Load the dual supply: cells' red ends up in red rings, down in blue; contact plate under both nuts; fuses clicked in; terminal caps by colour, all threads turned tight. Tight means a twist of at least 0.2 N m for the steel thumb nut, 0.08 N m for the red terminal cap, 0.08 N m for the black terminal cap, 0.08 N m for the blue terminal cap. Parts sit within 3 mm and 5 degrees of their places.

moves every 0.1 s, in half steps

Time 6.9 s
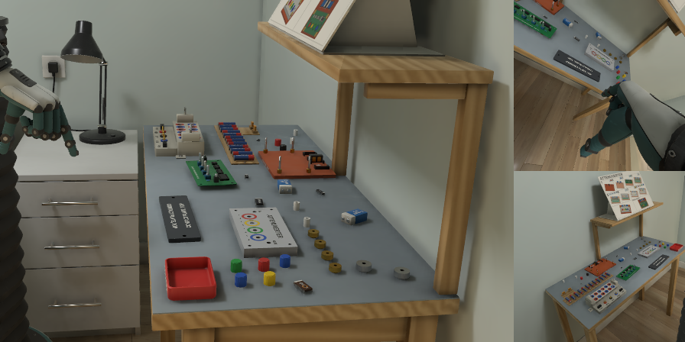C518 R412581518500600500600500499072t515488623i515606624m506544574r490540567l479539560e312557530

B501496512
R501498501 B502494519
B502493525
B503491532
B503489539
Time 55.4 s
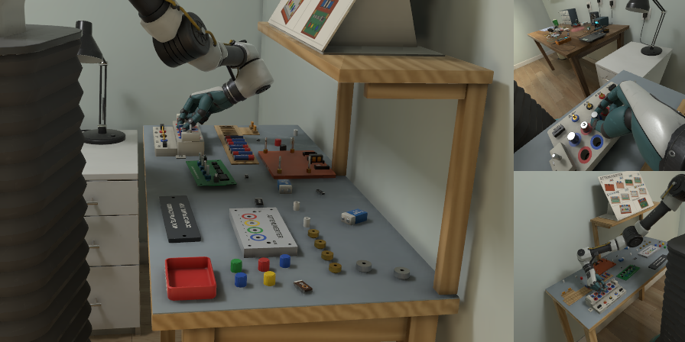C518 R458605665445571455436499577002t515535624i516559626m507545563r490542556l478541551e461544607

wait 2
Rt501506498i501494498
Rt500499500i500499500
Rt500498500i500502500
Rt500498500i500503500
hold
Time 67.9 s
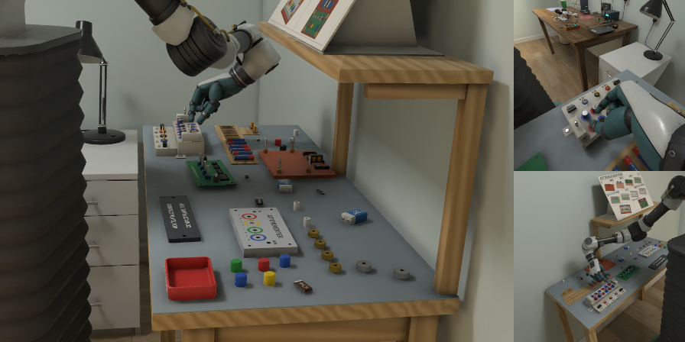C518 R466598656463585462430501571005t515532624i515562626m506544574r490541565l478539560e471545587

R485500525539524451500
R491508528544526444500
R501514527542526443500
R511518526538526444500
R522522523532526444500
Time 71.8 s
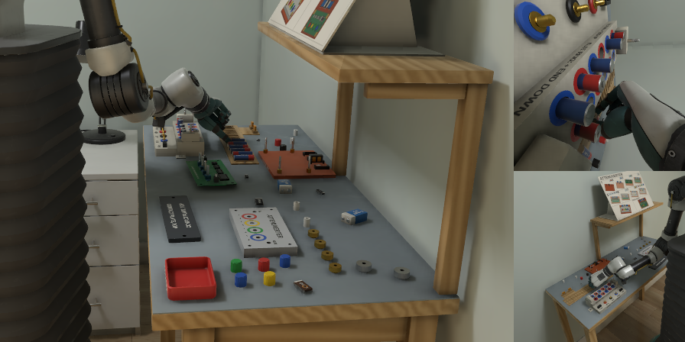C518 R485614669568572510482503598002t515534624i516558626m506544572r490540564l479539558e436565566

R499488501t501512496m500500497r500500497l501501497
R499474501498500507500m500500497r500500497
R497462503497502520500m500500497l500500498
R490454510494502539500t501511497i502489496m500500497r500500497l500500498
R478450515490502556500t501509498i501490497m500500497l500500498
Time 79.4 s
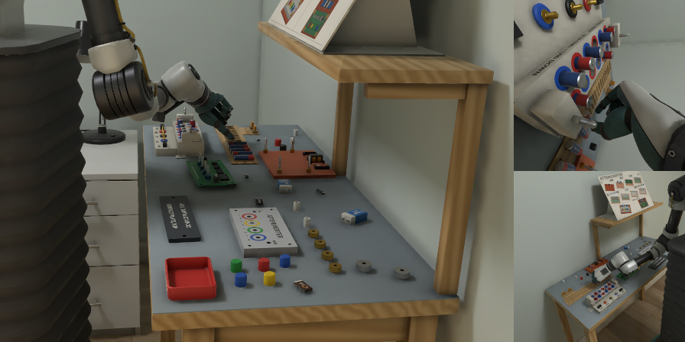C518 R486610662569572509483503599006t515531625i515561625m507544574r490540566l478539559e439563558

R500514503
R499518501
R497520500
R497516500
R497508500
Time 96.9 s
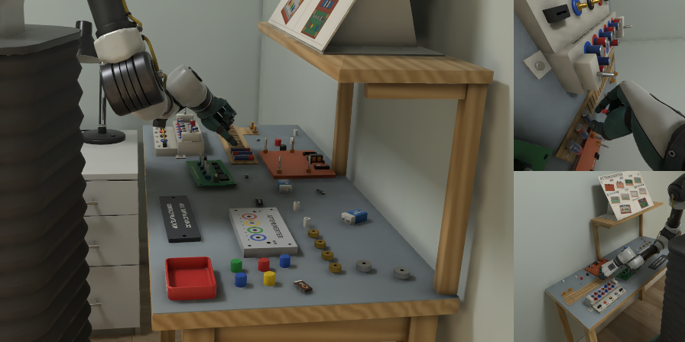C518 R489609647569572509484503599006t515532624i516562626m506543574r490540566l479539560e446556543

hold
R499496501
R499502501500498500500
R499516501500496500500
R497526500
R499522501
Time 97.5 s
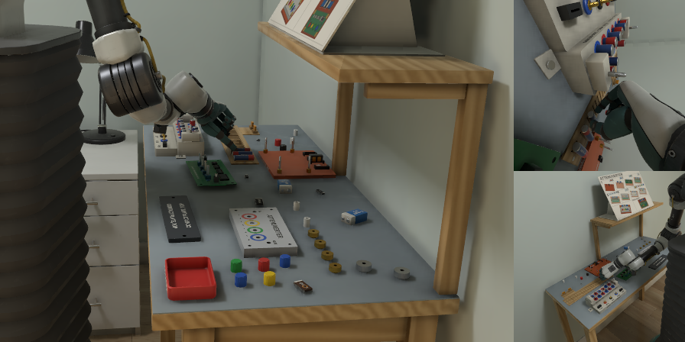C518 R489612647568572510482503598006t515532624i516562626m506543574r490540566l479539560e445557544

R499512501
R499504501
hold
hold
Rt500505500i500494500
hold
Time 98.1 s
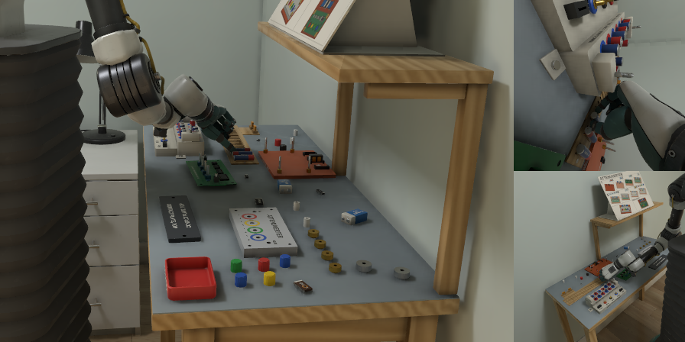C518 R489614647568572510482503598004t515533625i516561626m506543574r490540566l479539560e445557544

Rt500505500i501494500
Rt501504499i501495498
Rt501508497i501491496m500500498r500500498l500501498
Rt501512496i502487495m500500497r500500497l501500497
Rt501512496i502489496m500500497l501501497
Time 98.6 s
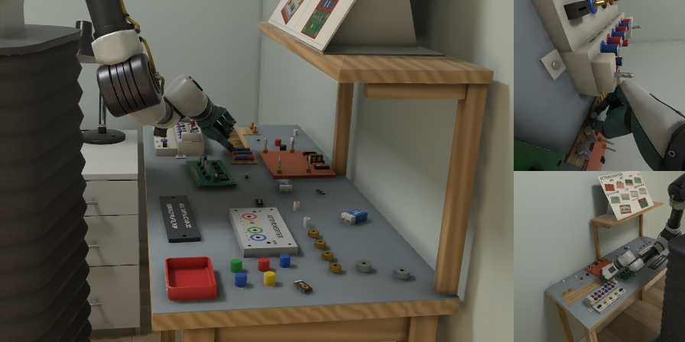C518 R489614647568572510482503598001t515534625i516558625m506544573r490540564l479539558e445557544

R499492501m500500497r500500497l501501497
R499486501i502489496m500500497r500500497
R497472506498504507500m500500497l500500498
R496462510497508520500m500500497r500500497l500500498
R487450527495514541500
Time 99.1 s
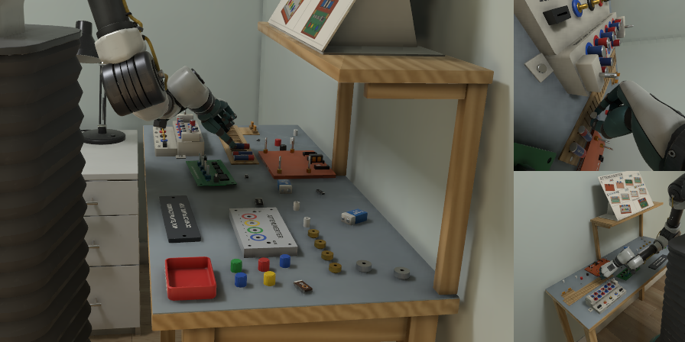C518 R488610648564576508484503599001t515534624i516558625m506544568r490540560l479540554e448556544

R474446539495522561500m500500497r500501497l500501498
R464448549496524571500
R459452550497526572500m500500497l500501498
R458456552501526574500m500500497r500501498
R459462550504526574500
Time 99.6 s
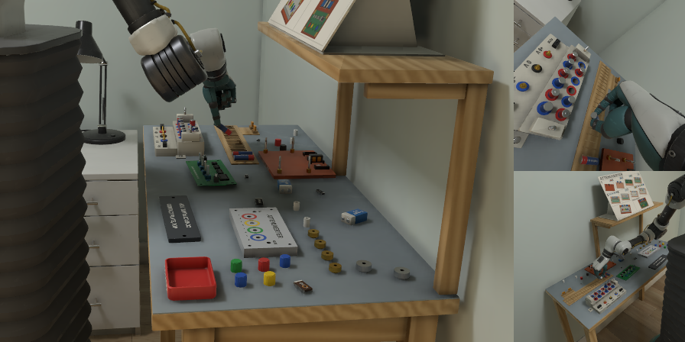C518 R478599659510599498504502600001t515534624i516558625m507544564r490541557l478541551e465550556

R459468547508526575500
R462474545513528574500m500501499r499502499
R465486539516528574500
R468494533520528575500
R477506522520524561500
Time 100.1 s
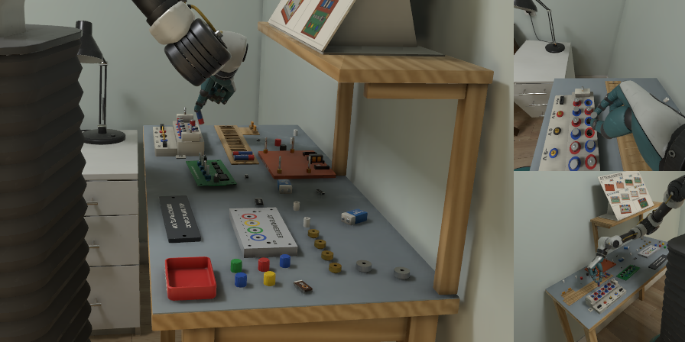C518 R466593670448584514527501596002t515534624i516558625m507545562r490543556l478542551e473544560

R488516511515518541500
R496520504508510523500
R499514501
R497506500
hold
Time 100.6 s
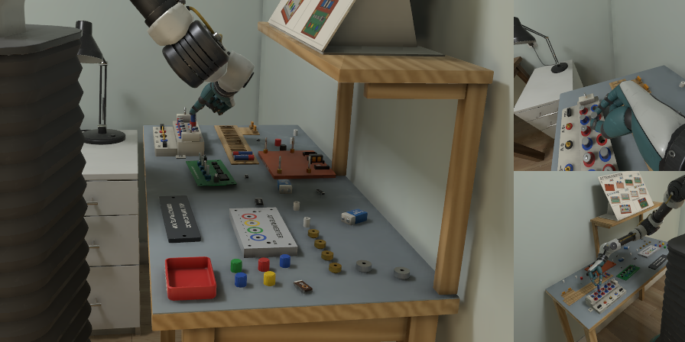C518 R465597672433570524535501594002t515534624i516558625m507545562r490543556l478542551e472545560

hold
hold
R500500500499500501500
R501502499
R501506499499500501500
R499514499
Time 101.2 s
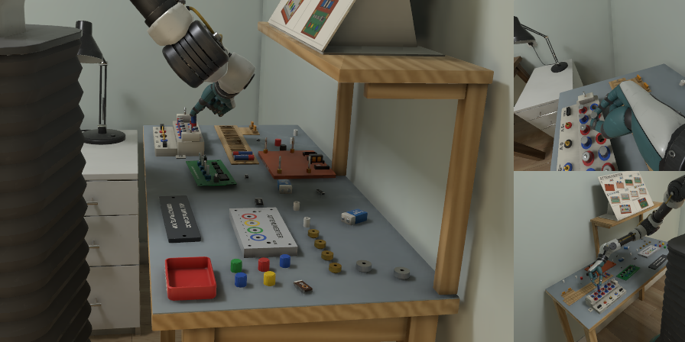C518 R465598672433570524535502594002t515534624i516558625m507545562r490543556l478542551e472545561

R497524500
R497530500
R497528500t502512496
R497522500
hold
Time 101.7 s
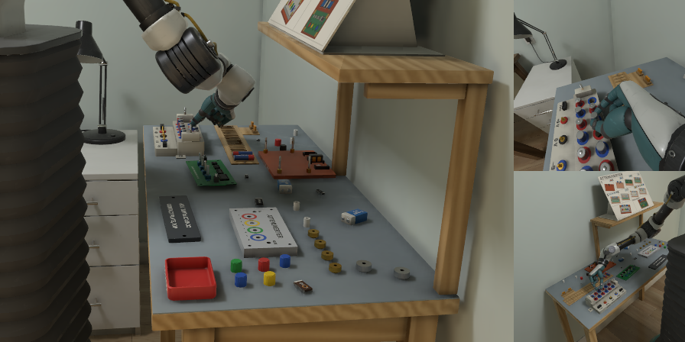C518 R465604672433570524535502594002t515535624i516558625m507545562r490543556l478542551e468548563

hold
R497498500
hold
Rt501509497i501492497
Rt500503499i500497499
Rt500499500i500501500
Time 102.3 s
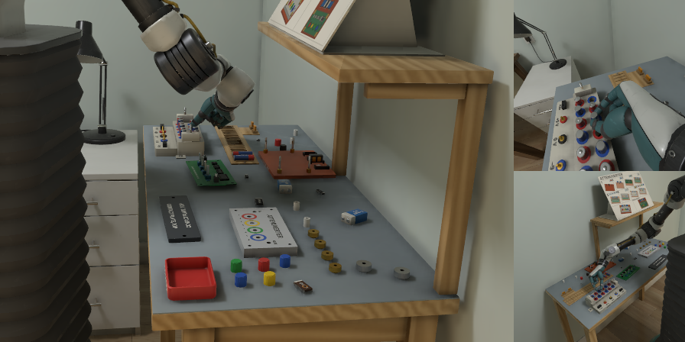C518 R465605672433570524535502594002t515534624i516558625m507545562r490543556l478542551e468549563

Rt500497500i500502500
Rt500498500i500502500
hold
R499496501i500501500m500500502r500499501l500499501
R499490501r500499502l501498503
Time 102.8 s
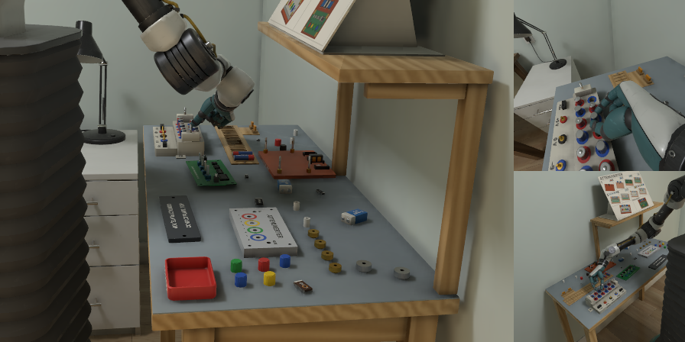C518 R465605672433570524535502594006t515532624i516561625m507545563r490543556l478541551e468549563

R500480500499498499500m500499507r500498506l501498505
R501462496495494486500m500499504r500499504
R504448490491488470500m500499507r500497504
R516450473484480449500m500500505r500499505l500500502
R528462457480474430500m499500505
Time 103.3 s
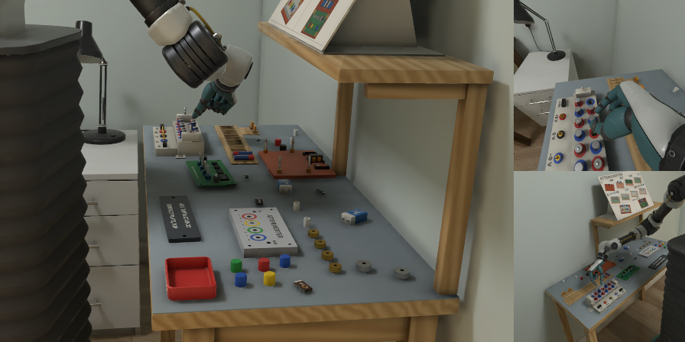C518 R468597669447584513527502596006t515532624i516561625m507543571r490539563l479539556e473544560

R536476446483472422500r500501503l500500502
R539490440486472419500
R541504436489472419500m500500501l500500502
R539516434492470419500l501500501
R538528436496470421500
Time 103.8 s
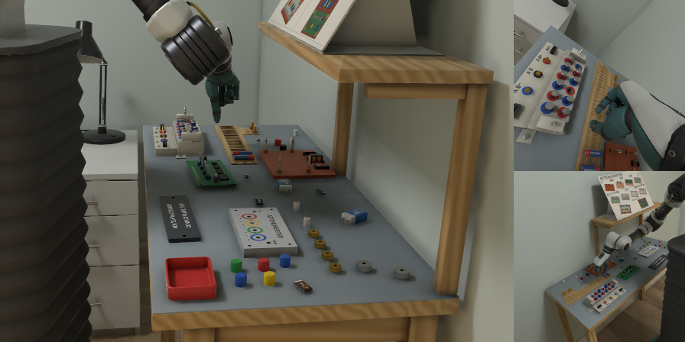C518 R481596652514599498504502600006t515532624i516561625m506544574r490540566l478539559e472542550

R537538437499472421500
R531546445503476428500
R522550459504478438500
R510544476505484456500
R502530490503490475500
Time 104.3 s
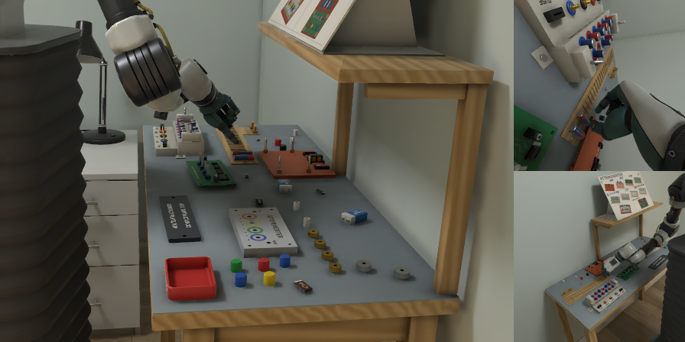C518 R490607640565575508485503599006t515532624i516561625m506544574r490540566l479539559e453550537

R499516499
hold
hold
hold
R499512501500498500500
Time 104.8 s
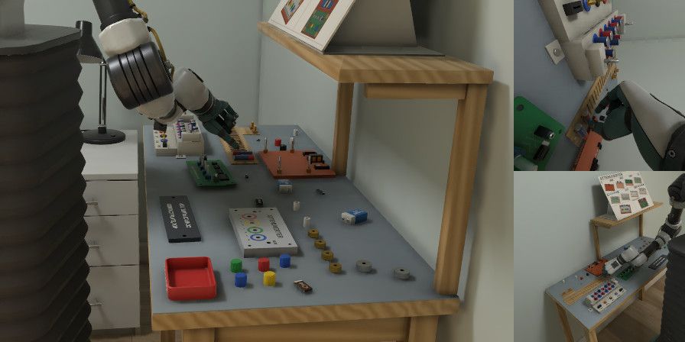C518 R490609640569572509483503599006t515532624i516561625m506544574r490540566l479539559e451551537

R499526501500496500500
R499526501500496500500
R497516503
R499508501
R499502501
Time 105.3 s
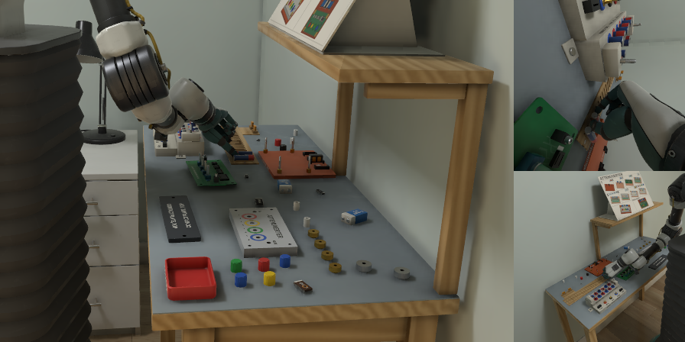C518 R490614640568572511481503598005t515532624i516561625m506544574r490540566l479539559e449553538

hold
Ri499500500
Rt500505500i500495500
hold
Ri501494500
Rt501503499i501496499
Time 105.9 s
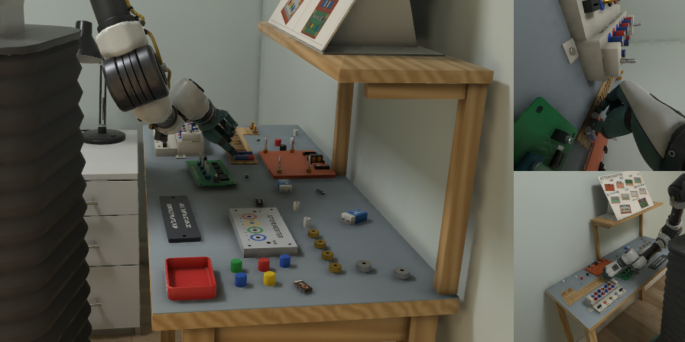C518 R490614640568572511481503598003t515534625i516559626m506544574r490540566l479539559e449553538

Rt501508497i502492496m500500497r500500497l500500498
Rt501505498i501495497
Rm500500497r500500497l500500497
R499490501m500500497r500500497
R497480503499502501500m500500497l500501498
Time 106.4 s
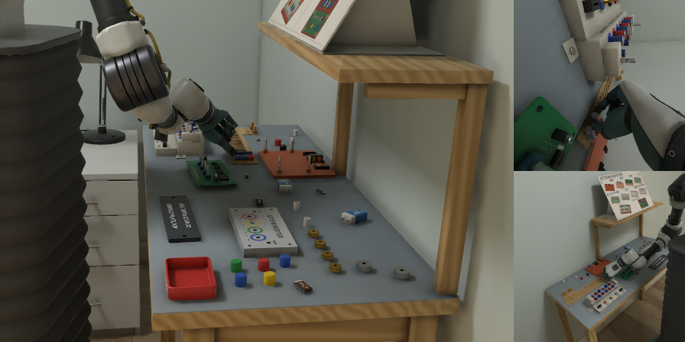C518 R490614640568572511481503598002t515534624i516559625m506544571r490540562l479539556e449553538

R497458511498510513500
R494440520498520527500i500496499m500500497r500501498l500501499
R482426534498532547500i500495499
R471428545499542562500
R464436552503548569500t500507498i501494498m500500499r500501499l501500499
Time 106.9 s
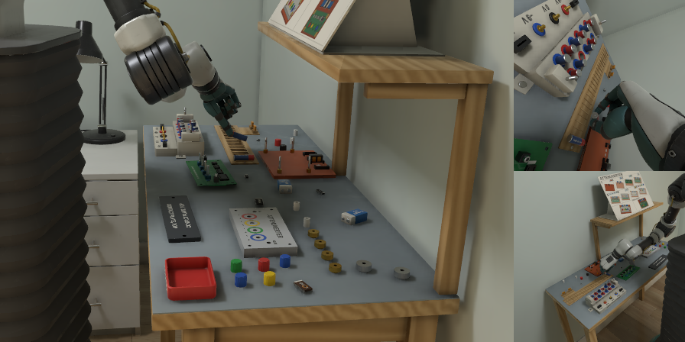C518 R486601645544590498502501600002t516534624i516559625m506544567r490541560l478541555e460549543

R461444552509550569500t500506499i501495499
R459454550516550568500t500505499i501496499
R461462546521550568500
R462472542528550567500i500495498
R461480537536550563500
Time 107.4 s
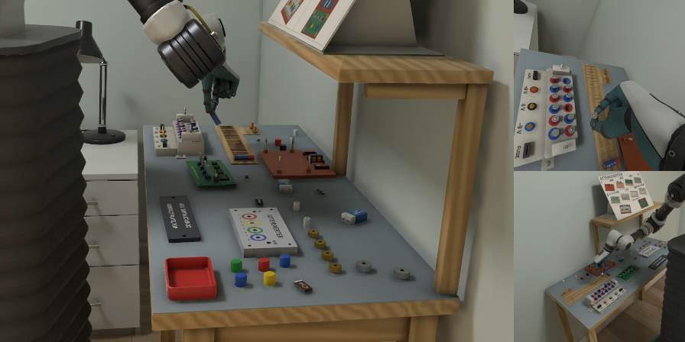C518 R474590658483598507544501590002t515534624i516559625m506544567r490542559l479541554e472543551

R460498530543552562500
R463514525546550556500
R473530515540542545500
R483538505532532530500
R492532500518518516500
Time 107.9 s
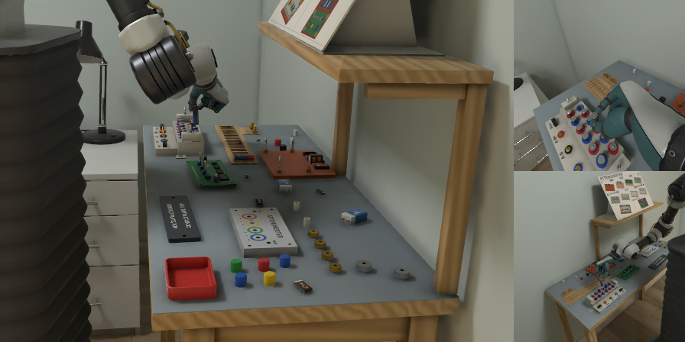C518 R466593664456576548574500568002t515534624i516559625m506544567r490542559l479541554e458551544

R496520501
R500508503
hold
R499498501
hold
hold
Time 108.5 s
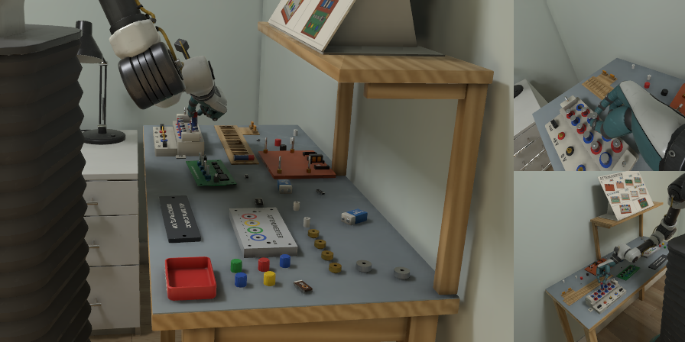C518 R466597665455571554577500564002t515534624i516559625m506544567r490542559l479541554e455553544

R497498500
R497502500
R497508500
R497516500
R497524500
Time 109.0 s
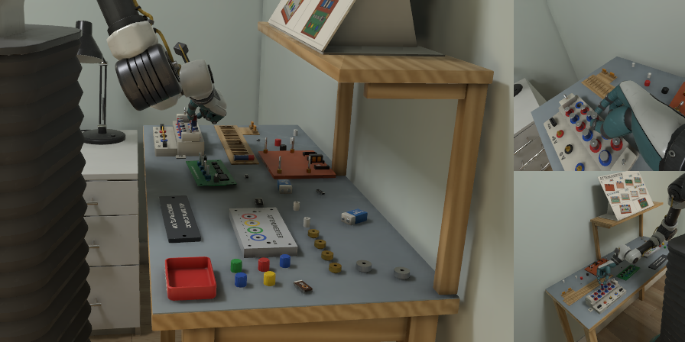C518 R465599664455571554577500564002t515534624i516559625m506544567r490542559l479541554e453553544

R499530501
R499528501
R499522501
R499512501
hold
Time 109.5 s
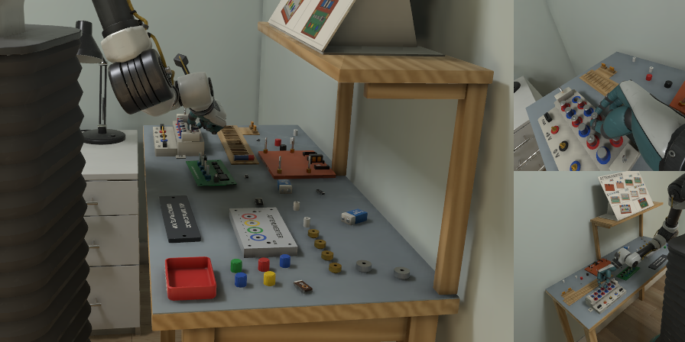C518 R465605664455571554577500564002t515534624i516559625m506544567r490542559l479541554e450556546

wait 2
Rt500503499i500498499
Rt501500500i500499500
Rt500498500i500502500
hold
R499494501
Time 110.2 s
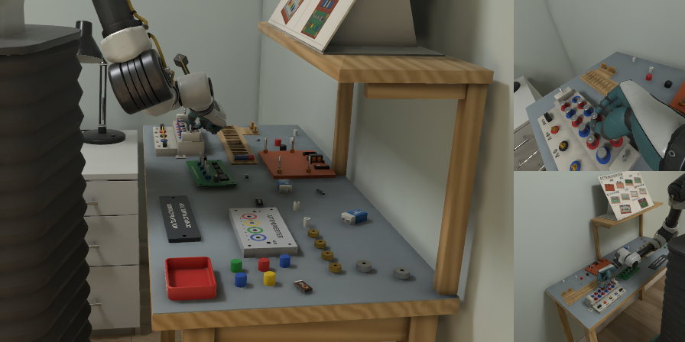C518 R465605664455571554577500564005t516532625i516560625m506544567r490542559l479541554e450556546

R499486501
R500468500496496496500m500500502r500500502l500500502
R503442500487488490500m500501503l500499504
R511426492475476477500m500501504
R522426479464464463500i500501500m500501503r500500502l500498503
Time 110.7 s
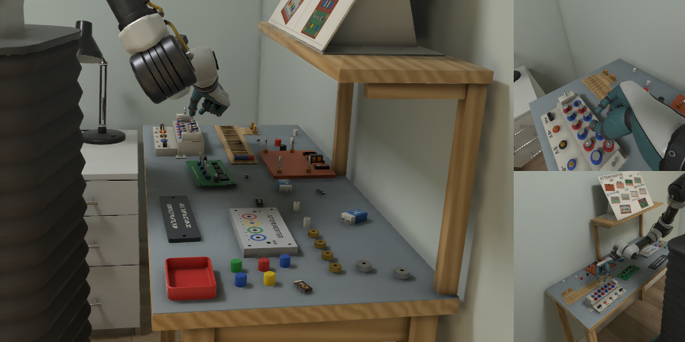C518 R467594662458582540569500572006t515532624i516561625m506545570r490542561l479540557e460550545

R530440465459454451500m500500502l500500502
R536460457457450444500m500500502r500500502l500500502
R538480453462450440500r500500502
R538494450466450436500m500500502
R536508446473450432500r500499502
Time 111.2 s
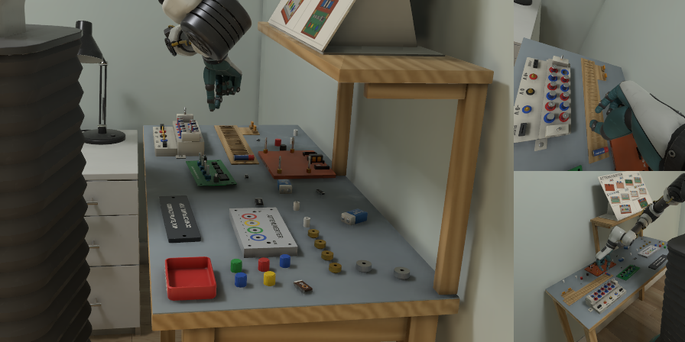C518 R479588648501600498532501595006t515532624i516562625m506545573r490542564l478539560e482529547

R535520444480452433500m500499501
R534536443486452433500m500499501
R534550445493454432500
R528562454498458438500
R519572462501464446500
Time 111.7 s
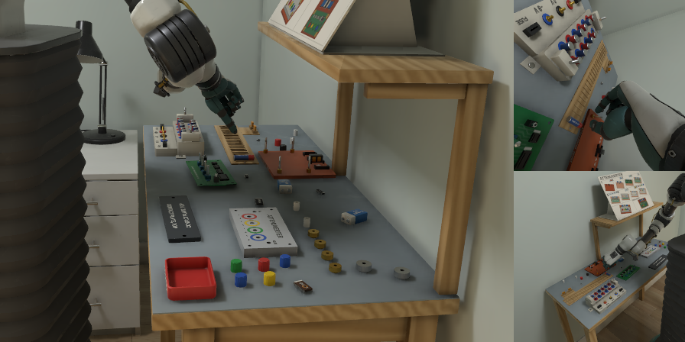C518 R490599635557582502493502600006t515532624i516562625m506544574r490541565l478539560e468538534

R509566478501472460500
R500552489500482475500
R500530500502490487500
hold
R500500503
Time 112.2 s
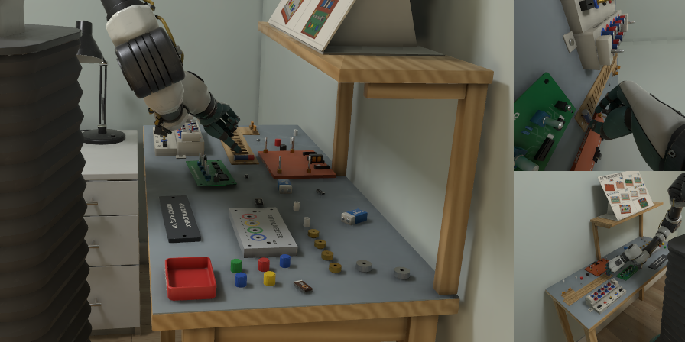C518 R492609633569572510482504598006t515532624i516562625m506544574r490541565l478539560e456545531

hold
hold
R496512504500502500500
R496526504500504500500
R496526504
